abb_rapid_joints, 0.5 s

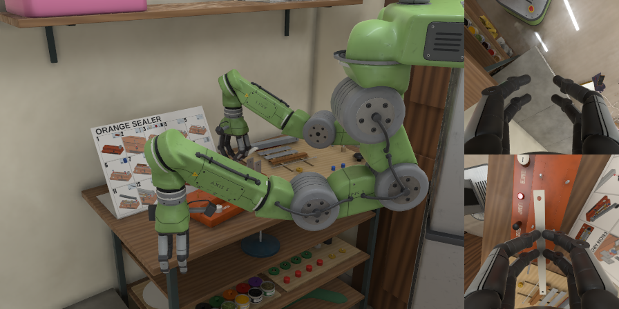R joints 0 -2 72 48 104 165 113, 529 -199 147, -1 -1 -100, 99 -15 -1, 1, tips 18 -8 145, 18 9 145, -18 9 145, -18 -11 145. L joints 25 -26 89 56 106 164 16, 423 360 144, 0 0 -100, -43 90 0, 35, tips 18 25 147, 18 -25 147, -18 -25 147, -18 25 147. Torso joints 695. Base. Camera -12 1027 716, 38 -84 -38, -91 -41 -1
T_ROB_R: MoveAbsJ [-0.1,-2.3,72.3,47.8,103.9,165.2,112.8], vmax, fine, tool0;
T_ROB_R: g_MoveTo 0.7;
T_ROB_R: Set_thumb [18.4,-8.2,145.4];
T_ROB_R: Set_index [18.4,8.5,145.4];
T_ROB_R: Set_middle [-18.4,8.8,145.1];
T_ROB_R: Set_ring [-18.4,-10.9,145.5];
T_ROB_L: MoveAbsJ [25.3,-26.3,88.7,55.8,105.8,163.7,16.0], vmax, fine, tool0;
T_ROB_L: g_MoveTo 34.6;
T_ROB_L: Set_thumb [18.4,25.4,146.6];
T_ROB_L: Set_index [18.4,-25.2,146.8];
T_ROB_L: Set_middle [-18.4,-25.2,146.8];
T_ROB_L: Set_ring [-18.4,25.3,146.8];
Set_torso [694.9];
Set_base [0.0,0.0,0.0];

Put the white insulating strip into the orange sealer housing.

T_ROB_R: MoveAbsJ [-9.6,15.3,38.4,63.1,110.0,159.3,140.5], vmax, fine, tool0;
T_ROB_R: g_MoveTo 0.1;
T_ROB_R: Set_thumb [18.4,1.1,141.1];
T_ROB_R: Set_index [18.4,-7.2,137.4];
T_ROB_R: Set_middle [-18.4,-6.1,137.3];
T_ROB_R: Set_ring [-18.4,4.4,138.3];
T_ROB_L: MoveAbsJ [25.3,-26.7,88.9,56.0,105.8,163.7,15.9], vmax, fine, tool0;
T_ROB_L: g_MoveTo 35.1;
T_ROB_L: Set_thumb [18.4,26.0,146.7];
T_ROB_L: Set_index [18.4,-25.6,146.9];
T_ROB_L: Set_middle [-18.4,-25.6,146.9];
T_ROB_L: Set_ring [-18.4,25.6,146.9];
Set_base [-0.1,-0.2,0.0];
